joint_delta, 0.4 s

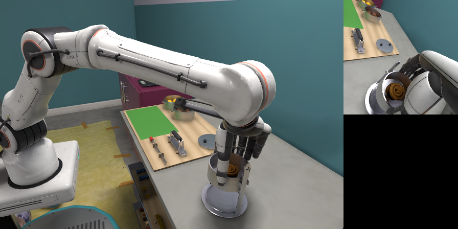R joints 41 37 63 9 95 -121, 631 -324 135, 0 0 -100, 72 69 0, 103, tips 21 5 176, 30 130 178, 5 129 178, -18 125 172, -38 122 156. Torso joints 374. Base. Camera 348 -704 508, 27 85 -45, 95 -30 0

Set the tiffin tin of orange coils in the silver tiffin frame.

R500512564546418478485t500513500i500492501m500494500r500501500l499505498
